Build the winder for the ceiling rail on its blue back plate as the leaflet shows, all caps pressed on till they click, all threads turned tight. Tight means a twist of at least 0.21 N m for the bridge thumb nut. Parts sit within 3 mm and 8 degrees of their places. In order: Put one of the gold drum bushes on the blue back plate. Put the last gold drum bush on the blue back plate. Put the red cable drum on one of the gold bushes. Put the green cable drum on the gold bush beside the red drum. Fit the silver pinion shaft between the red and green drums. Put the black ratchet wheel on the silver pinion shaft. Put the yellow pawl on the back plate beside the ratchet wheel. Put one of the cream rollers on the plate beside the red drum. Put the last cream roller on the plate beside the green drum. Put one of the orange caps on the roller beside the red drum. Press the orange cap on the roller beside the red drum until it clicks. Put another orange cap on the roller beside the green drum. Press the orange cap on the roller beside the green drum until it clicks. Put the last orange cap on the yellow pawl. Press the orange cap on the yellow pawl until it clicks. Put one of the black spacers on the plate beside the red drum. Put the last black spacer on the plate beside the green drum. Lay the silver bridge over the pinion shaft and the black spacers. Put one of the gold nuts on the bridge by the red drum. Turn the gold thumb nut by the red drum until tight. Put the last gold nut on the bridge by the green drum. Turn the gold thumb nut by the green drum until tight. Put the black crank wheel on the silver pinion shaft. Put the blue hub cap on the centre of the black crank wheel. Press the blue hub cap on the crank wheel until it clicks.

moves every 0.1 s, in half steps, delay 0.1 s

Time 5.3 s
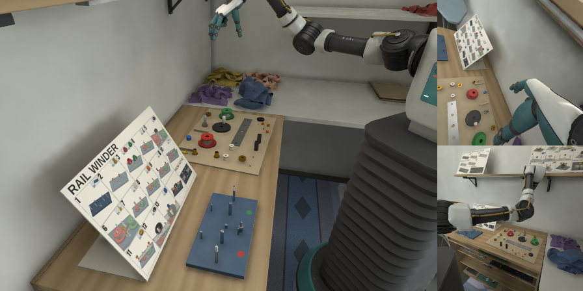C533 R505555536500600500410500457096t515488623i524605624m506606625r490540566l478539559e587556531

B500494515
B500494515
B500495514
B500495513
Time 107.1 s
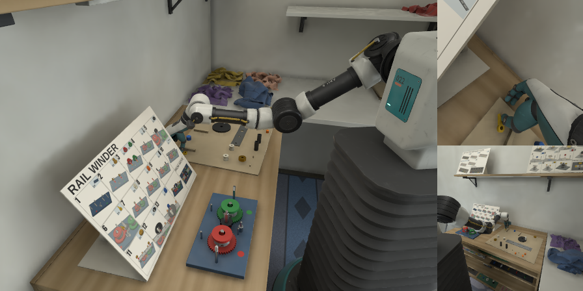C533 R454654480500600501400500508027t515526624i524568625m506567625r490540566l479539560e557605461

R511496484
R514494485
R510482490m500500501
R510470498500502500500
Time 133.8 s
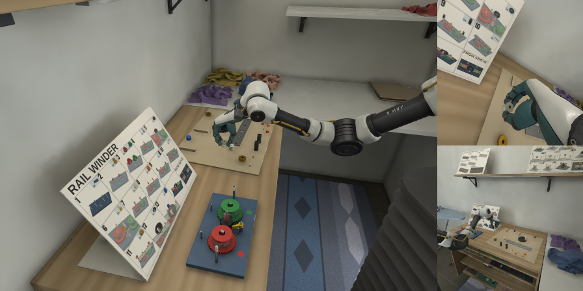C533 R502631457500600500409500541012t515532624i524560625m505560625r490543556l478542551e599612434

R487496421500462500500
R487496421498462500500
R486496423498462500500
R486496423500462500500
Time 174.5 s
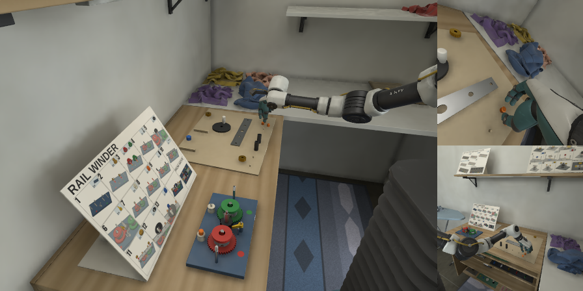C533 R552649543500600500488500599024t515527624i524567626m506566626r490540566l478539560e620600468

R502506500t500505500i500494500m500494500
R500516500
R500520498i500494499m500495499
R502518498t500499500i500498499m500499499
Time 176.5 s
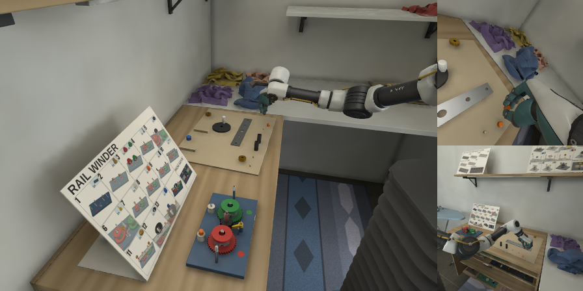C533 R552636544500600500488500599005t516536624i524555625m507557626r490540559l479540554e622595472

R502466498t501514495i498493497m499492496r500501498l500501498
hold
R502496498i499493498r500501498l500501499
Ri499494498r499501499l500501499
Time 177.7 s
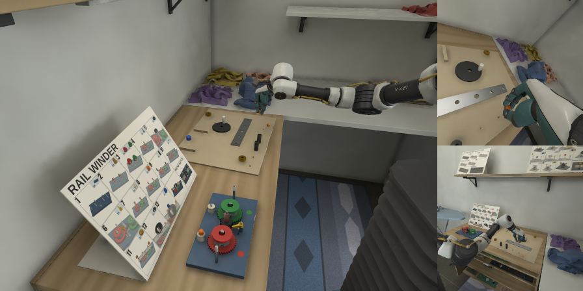C533 R543632522500600501458498591004t516537624i524555625m506557625r490543556l478542551e630596473

R462498405500462500500
R463498407500462500500
R463498407500462502500
R463496407500460502500
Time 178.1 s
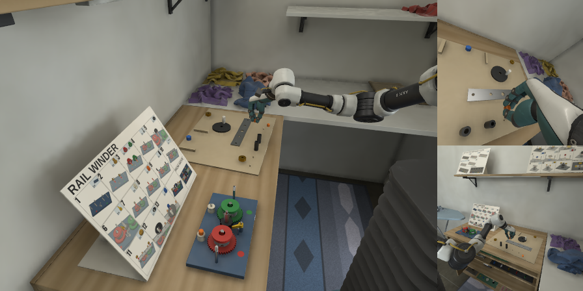C533 R535632503499600502435498576004t516537624i524555625m506557625r490543556l478542551e630603468

R463498407502460500500
R463498407502462500500
R463498407500462500500
R463498407500462500500
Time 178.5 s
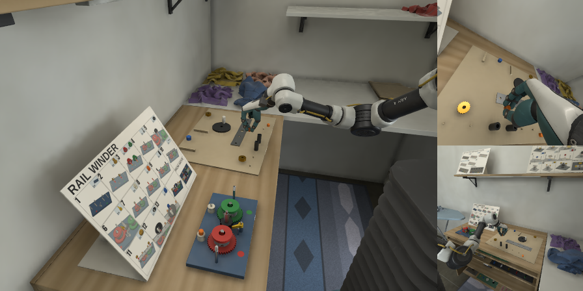C533 R527632484498600503416497555004t516537624i524555625m506557625r490543556l478542551e624612458

R463498407502462500500
R463498407502462500500
R463496409502462502500
R465498409500462500500
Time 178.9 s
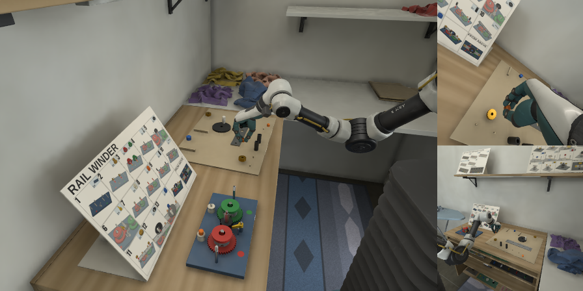C533 R519633465498600504404497529004t516537624i524555625m506557625r490543556l478542551e615619445

R465498407502462500500
R463498407502462500500
R463496407502462500500
R465496407502462500500
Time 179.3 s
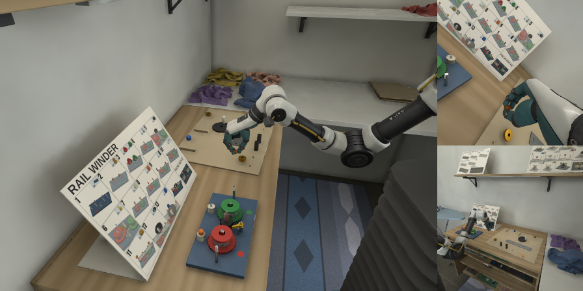C533 R511633446497600505400497502004t516537624i524555625m506557625r490543556l478542551e606621430

R465498407502462500500
R465498409502462500500
R465498407502462500500
R465496407502462500500
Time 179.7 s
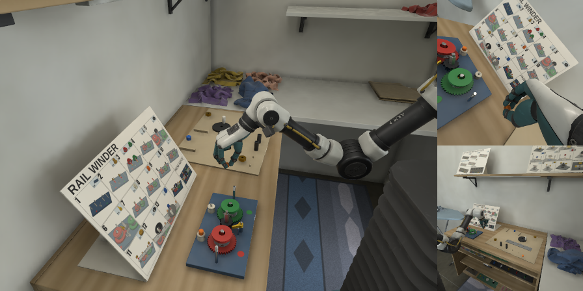C533 R504633429497600505403498477004t516537624i524555625m506557625r490543556l478542551e599620419

R463496407502462500500
R465496409502462500500
R468500412502464500500
R473518430502470500500
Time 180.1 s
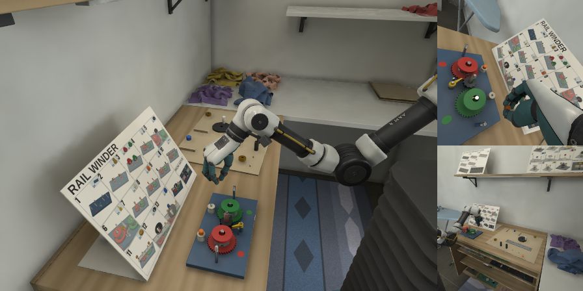C533 R495633407496600506414499449004t516537624i524555625m506557625r490543556l478542551e588614403

R480536449502478500500t499513496m500491496
R493544471
R498538488
R502524498500500502500
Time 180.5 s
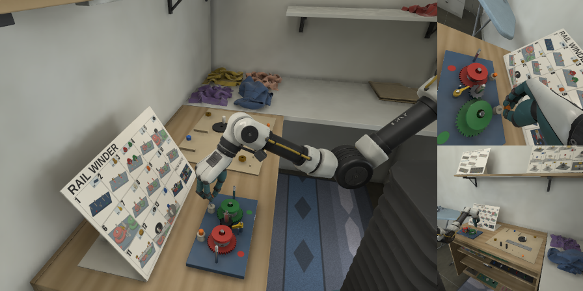C533 R492641400496600507420501440004t515536624i524554625m507556625r490543556l478542551e587613400

hold
hold
hold
R501504496
R501512496502500500500
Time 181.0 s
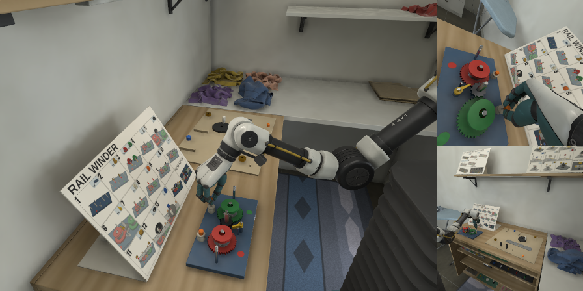C533 R492643401495600507420500440004t515536625i524554625m507556625r490543556l478542551e588614399

R503516495t500515495i499495499
R502512498
R502506498
hold
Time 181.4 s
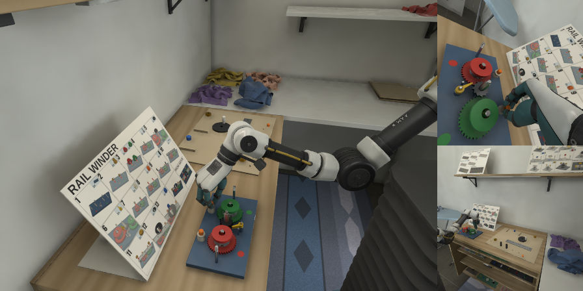C533 R492647400495600507420501440004t515536624i524554626m507557625r490543556l478542551e588614399

R502498498
hold
hold
hold
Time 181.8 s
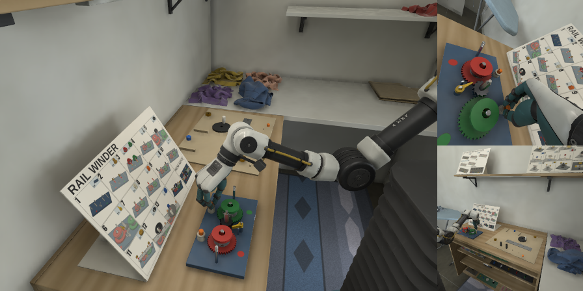C533 R492647400495600507420501440004t515536624i524554626m507557625r490543556l478542551e588614399

Rt500507498i499498499m499495498
Rt500501500i500501500m500499500
Rt500498500i500502500m500502500
Rt500496500i500504500m500504500
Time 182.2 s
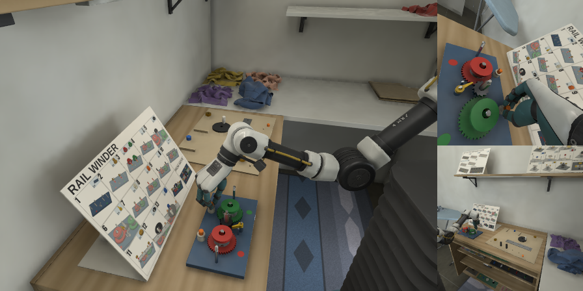C533 R492647400495600507420501440007t515535625i524556626m507558626r490543556l478542551e588614399

Rt500494499i501509499m500507499r500499502l500499501
Ri500508500r500497503l500500503
Rt500498500i499504500m500502500r500498506l500499504
Rr500499504l501497504
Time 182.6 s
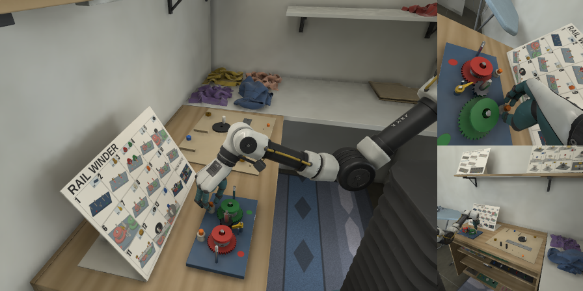C533 R492647400495600507420501440019t515529624i525564625m507564625r490541559l478541553e588614399

Rt500501500l501498505
Rt500501500r500500502
R502492500500500498500
R502488500497500496500r500500502l500500502
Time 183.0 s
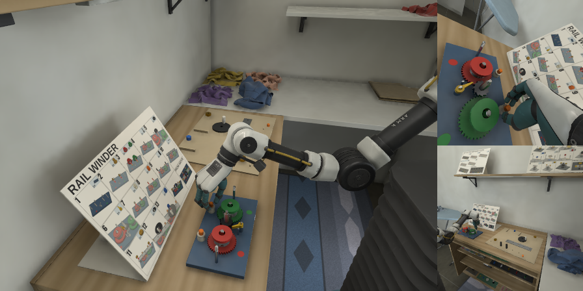C533 R492647400496600507420501440018t515530624i524563625m507563625r490540563l479539558e588614399

R500484500495500497500r500500502l500500501
R502482500493500495500r500500502
R502480500493500495500
R502482500493500495500
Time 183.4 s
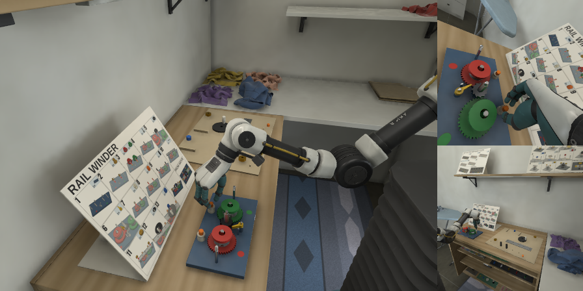C533 R492644400499600504420501440018t515530624i524563625m507563625r490540565l479539559e587613400

R500488498493500497500
hold
R502496498
hold
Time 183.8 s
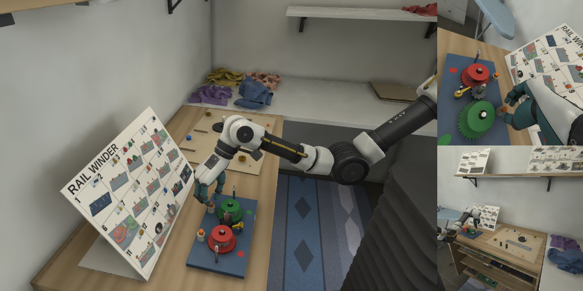C533 R492643400500600500420500440018t515530624i524563625m507563625r490540565l479539559e586612402

Rt500505500i500495500m500495500
hold
Rt500505500i500494500m500495500
Rt500505500i500494500m500494500
Rt500504500i500494500m500495500
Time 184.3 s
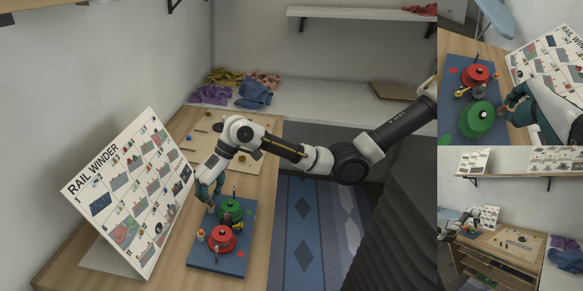C533 R492643400500600500420500440005t515536624i524557626m507557626r490540565l479539559e586612402

Rt500504500i500494500m500494500
Rt500505500
Rt500501499i500498499m500499499
Rt500509497i499495498m499495498l500500499
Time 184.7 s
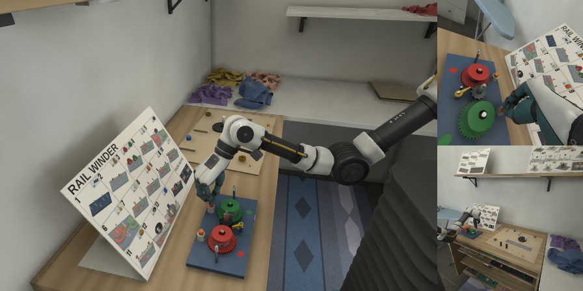C533 R492643400500600500420500440000t515541625i524551626m507552626r490540565l479539559e586612402

Rt502518493i497491496m499491495r500500497l501500497
R502498498t502520492i497490496m499490495
Rt501509497i499495498m499495498r500500497l501501497
R502502498t500502500i500498500m499499500r500500497l501501498
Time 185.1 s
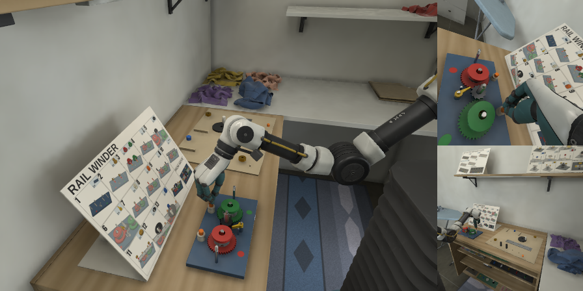C533 R492643400500600500420500440000t515544623i524550625m507550625r491540562l479539556e586612402

R502508500l500500498
R504514499t500502499i499498499r499501498l500500498
R504516499t500502499i499498499m500499500r499501499l499500500
R504516497t500506498i499497499m500498499r500501501l500500501
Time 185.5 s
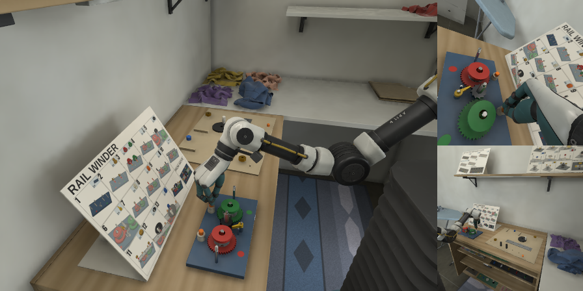C533 R492644400500600500420500440000t515541624i523549625m506549624r490541560l479540554e586612402

Rt502519493i498493497m500494497
R504514499t504529486i497489494m499490494r500501499l500501499
Rt503525489i497490495m499492496r500500497l500501498
Rt503527487i496489495m498489495r500500497
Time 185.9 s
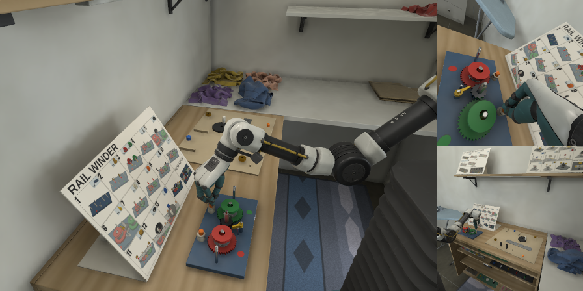C533 R492645400500600500420500440000t515543624i524546624m506547623r490542560l478541554e586612402

R502502498r500501497l500501498
R501488496l500501498
R501466496t502522489i494491495m498493495r499500500l500500499
R502442498t500507496i496501499m499502498r499500503l500500501
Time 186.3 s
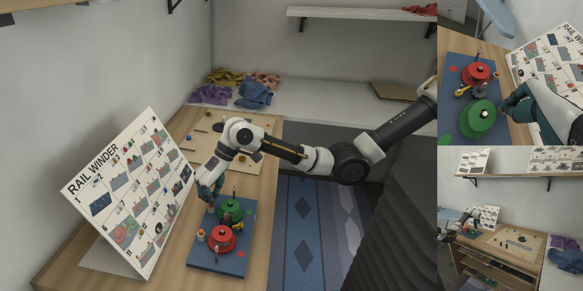C533 R492643400501600500420500440000t516545623i526548625m506546624r490542557l478542552e585612402

R504434497t499489500i499512500m501515501r500499504l501498505
R504444497t499482502i499516501m501516502r500498507l501498507
R502464500t499484502m501514502
R502484500i500507500m500507501r500499504l500499503
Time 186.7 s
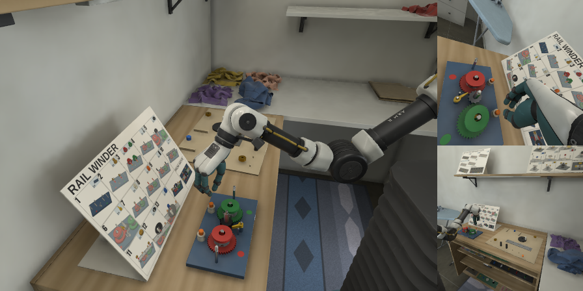C533 R492632400500600500420500440017t515531624i524564626m506563625r490540564l479539558e583609402

hold
hold
hold
R511496516500508500500t500498500i500501500m500501500
R521496537500516500500
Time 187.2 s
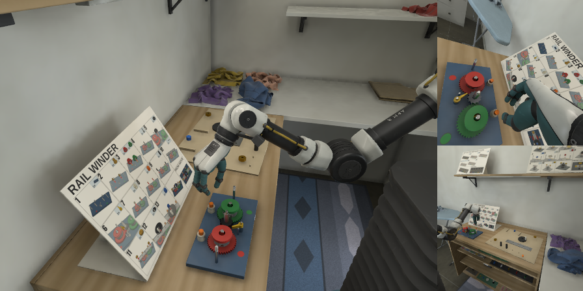C533 R493632400500600500420500441022t515528624i524566625m506566625r490540566l478539559e584610403

R532498561502528500500t500499500
R539498578502534500500
R545498587500538500500
R545498587500540500500
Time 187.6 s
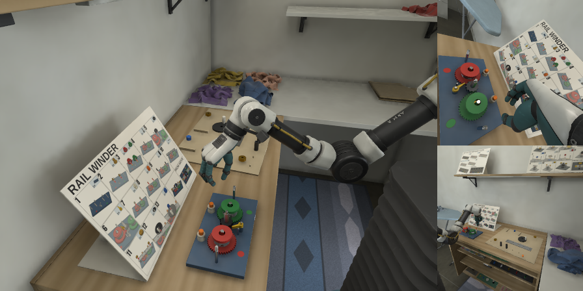C533 R499632415500600500409501459024t515527624i524566625m506566625r490540566l478539559e591616412

R545498587500540500500
R545498589500540500500
R545498589500538500500
R545498589502538500500
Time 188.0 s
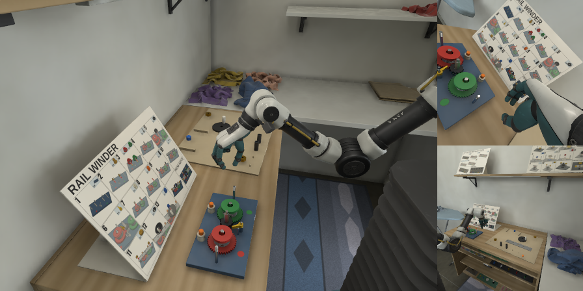C533 R508632434500600500401500487024t515527624i524566625m506566625r490540566l478539559e602621425

R545496587502540500500
R545496587500540500500
R545498587500538500500
R545498589502540500500
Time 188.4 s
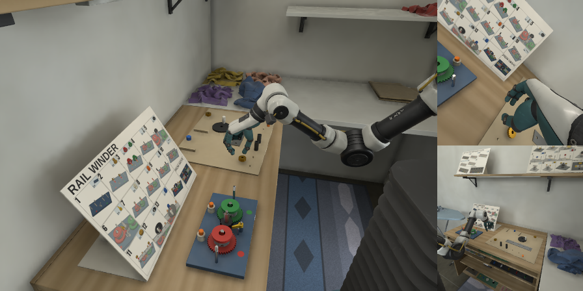C533 R517632453500600500401500515024t515527624i524566625m506566625r490540566l478539559e613620441

R545498589502540500500
R545498589500540500500
R545496589500540500500
R547496589500540500500
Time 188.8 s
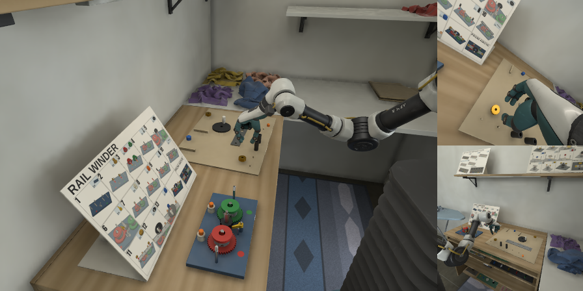C533 R526633472500600500410500543024t515527624i524566625m506566625r490540566l478539559e624614456

R545498587502540500500
R545498587502538500500
R545496587500538500500
R545496589500540500500
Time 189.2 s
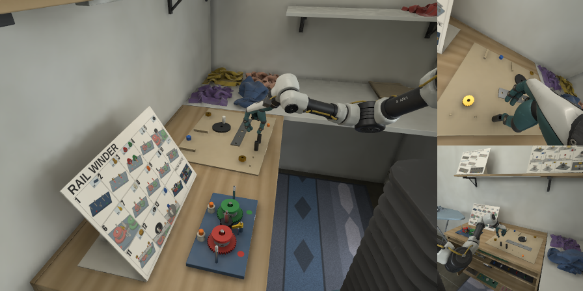C533 R534633489500600500423500564024t515527624i524566625m506566625r490540566l478539559e631606465

R543498590500540500500
R545498587502540500500
R545496587502540500500
R545496587502538500500
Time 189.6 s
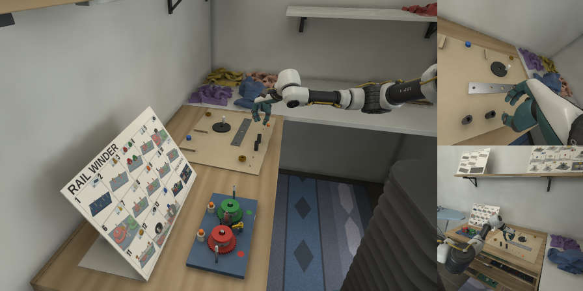C533 R545633511500600500448500586024t515527624i524566625m506566625r490540566l478539559e639592477

R545496589500538500500
R545498587500540500500
R541504580502538500500
R535514571502532500500
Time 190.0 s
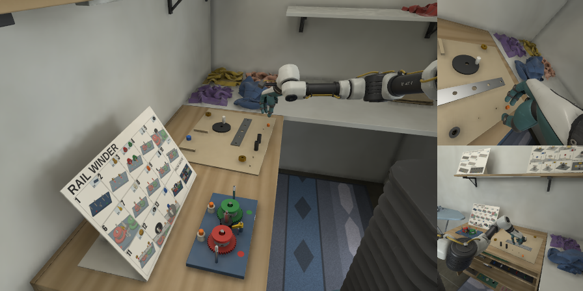C533 R553633528500600500471500596024t515527624i524566625m506566625r490540566l478539559e639587479

R525540548502522500500
R512564522500512500500
R505566503
R502550498502500500500
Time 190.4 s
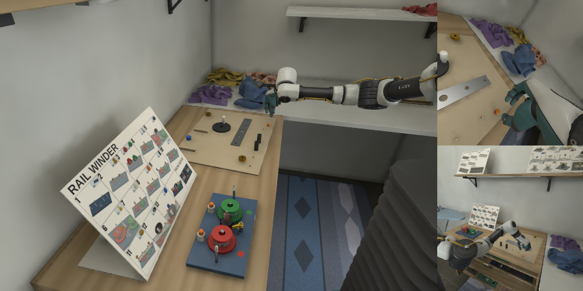C533 R558643539500600499488501599024t515527624i524566625m506566625r490540566l478539559e633596474

R501524496
R501506496
hold
hold
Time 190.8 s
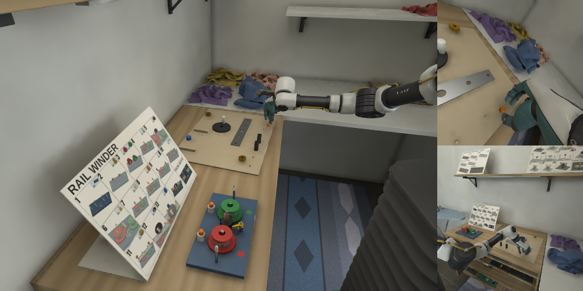C533 R558648539500600500488500599024t515527624i524566625m506566625r490540566l478539559e632598472

R500508500t500505500i500496500m500495500
R500520500
R500526500i500495500m500495500
R500520498t500504500i500496500m500497500
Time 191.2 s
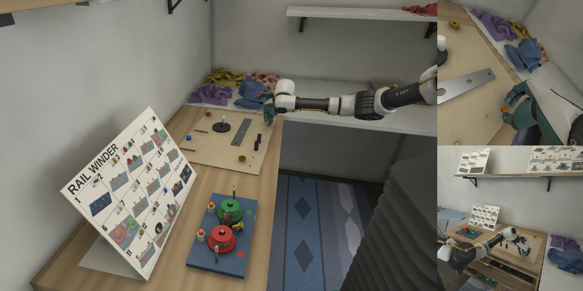C533 R558652539500600500488500599015t515532624i524562625m506562625r490540566l478539559e630600470

R501512496t500503499i499498499m500498499
R504502497500500500500t500502500i500499500m500499500
Rt500503499i499498500m500497499
Rt501508498i499495499m500495498r500501498l501501498
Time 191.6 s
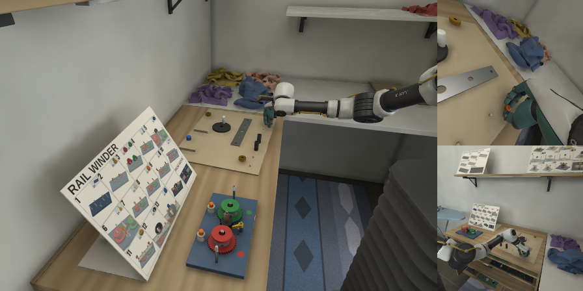C533 R558654539500600500488500599011t515534624i524560625m506560625r490540566l478539559e630601469

Rt501512496i499493498m500493497r500500497
R500492498t501509497i500496498m500496498r500500497l501501497
R500472498m499496499r500500497
R502448498r500500497l500500498
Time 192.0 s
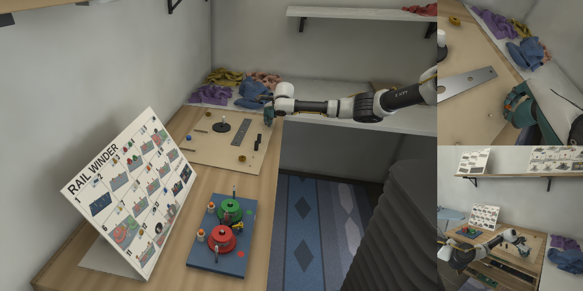C533 R558653539500600500488500599005t516537623i524558624m506558624r490540562l479540556e630601470

R504420497i499496499r500500497l500500498
R502404498t500505499i499497500m500497499r500501497l500500498
R502414498t500506498i499496499m500496498r500501497l500501498
R502436498t500508498i499495499l500501498
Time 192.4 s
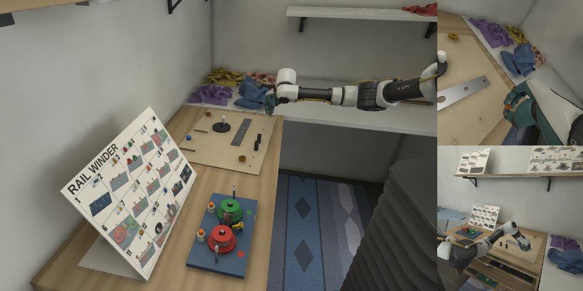C533 R558636539500600500488500599005t516537623i524558625m506557625r490541558l479540554e635591477

R502464498t500505499i499496499m500497499r500501498l500501498
Ri499497499l500501498
Rt500506498r500501499
Rt500508498i499496499m500496499r500501499
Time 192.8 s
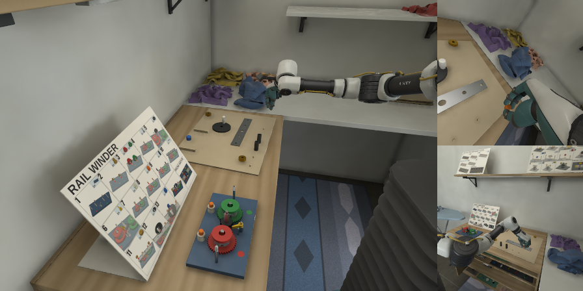C533 R558632539500600500488500599006t515536624i523557625m506557625r490542557l478541551e635588479

B499501501
B492505510
B479511527
B466518544
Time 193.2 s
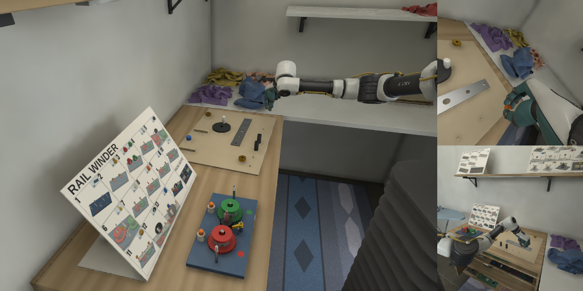C533 R554633534500600499484501599005t515537624i523558625m506557625r490542556l478542551e635587476

B458523554
B455525558
B458523554
B467518543
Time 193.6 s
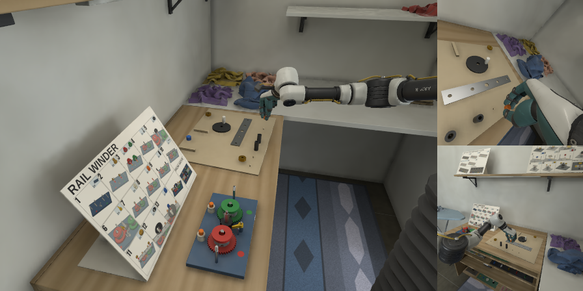C533 R547631508500600500470500595005t515537624i523557625m506557625r490542556l478542551e635586466

B481510526
hold
hold
hold
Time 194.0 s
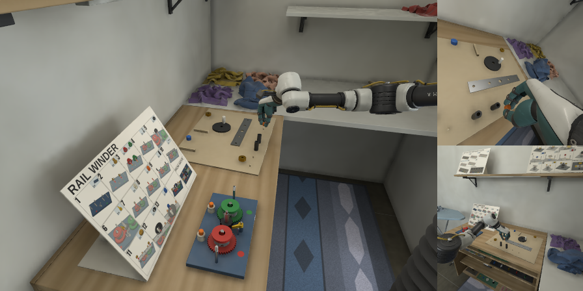C533 R545632499500600500464500593005t515537624i523557625m506557625r490542556l478542551e633589458

hold
Rt499507497r499501500
hold
hold
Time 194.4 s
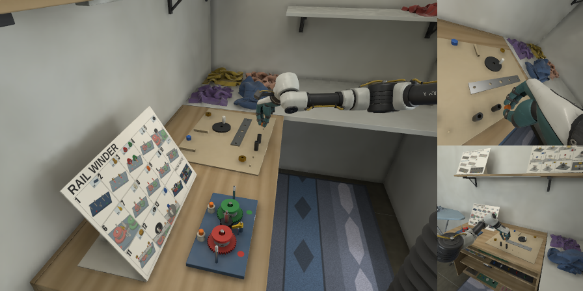C533 R544632498500600500464500593005t515537624i523557625m506557625r490543556l478542551e634588459

hold
hold
hold
R498496480500492500500
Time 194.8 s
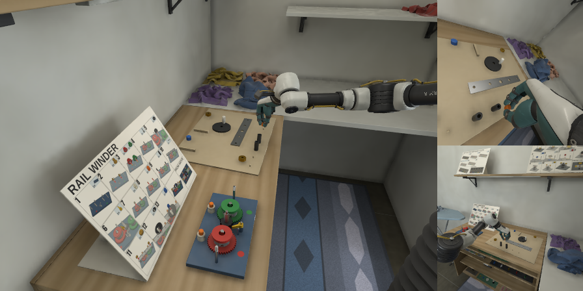C533 R544632499500600500464500593005t514537623i523557625m506557625r490543556l478542551e634588459

R493496461500484500500
R489496439500474500500
R484496422500466500500t500509497i499495498m500495497
R480496414500460500500
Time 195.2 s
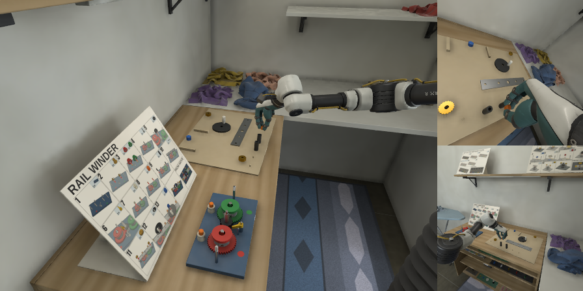C533 R542632489500600500451500587005t514537623i523557625m506557625r490543556l478542551e635587459

R477496411498460500500
R478496413498460500500t501511497i499495498m500495498
R478498413500460500500
R478498413500460500500
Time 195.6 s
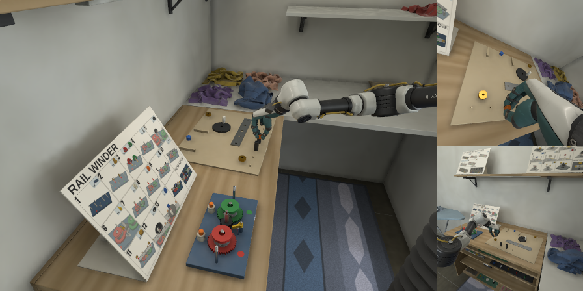C533 R537632469500600500426500567005t514537624i523557625m506557625r490543556l478542551e636593457

R477496411498462500500
R480496412498462500500
R480498412500462500500
R478498413500460500500
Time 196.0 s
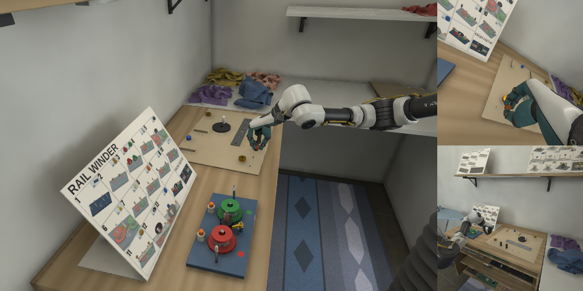C533 R533632453501600500412501547005t514537624i523557625m506557625r490543556l478542551e634600451

R477496411498460500500
R477496411498460500500
R480498412498460500500
R480498412500462502500
